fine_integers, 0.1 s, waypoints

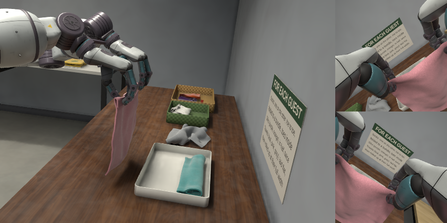R 981 -16 1105, 25 -1 -97, 97 5 24, 1, tips 22 47 152, 29 69 154, 6 68 154. L 986 159 1106, 24 -1 -97, -96 10 -24, 2, tips 22 -48 152, 30 -71 155, 6 -69 155. Base. Camera 1219 -923 1402, -10 94 -33, 99 13 9
98059,-1640,110548,20332,21287,2389,126,2182,4723,15201,2919,6938,15444,570,6840,15376,98575,15945,110589,-19859,21914,-2615,201,2242,-4757,15222,2972,-7075,15478,573,-6921,15479,0,0,0

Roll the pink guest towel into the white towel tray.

100108,-1274,111501,20399,21367,2256,0,2226,5537,14964,2965,6193,15206,599,6639,15263,100610,16440,111440,-19812,21837,-2710,0,2255,-5729,14925,2934,-6164,15160,565,-6445,15268,102,29,3
